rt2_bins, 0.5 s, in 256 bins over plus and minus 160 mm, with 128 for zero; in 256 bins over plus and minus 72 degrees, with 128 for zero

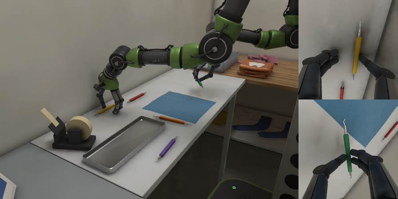R 383 -46 78, 42 23 -88, 55 70 45, 7, tips 0 -12 145, 12 12 146, -12 13 146. L 576 375 17, 0 0 -100, 100 6 0, 49, tips 0 35 145, 12 -32 146, -12 -31 146. Base. Camera -139 1041 470, 56 -73 -39, -79 -61 1

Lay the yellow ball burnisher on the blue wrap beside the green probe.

0 129 136 127 151 155 72 255 128 128 128 128 128 128 128 128 128 130 128 128 128 128 128 189 128 123 128 128 134 128 128 133 128 128 128 128
